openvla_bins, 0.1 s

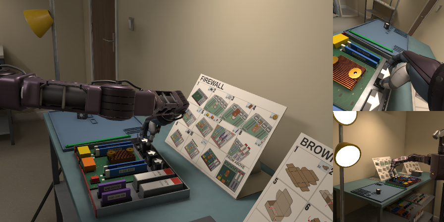R -72 102 1135, -32 92 21, -38 -33 86, 35, tips 12 14 105, 20 62 105, 5 62 106, -8 36 47, -18 35 42. Base. Camera 554, 4 -94 -34

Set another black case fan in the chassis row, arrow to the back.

128 129 129 128 126 128 64 128 128 128 128 128 128 128 128 128 128 128 128 128 128 128 128 128 128
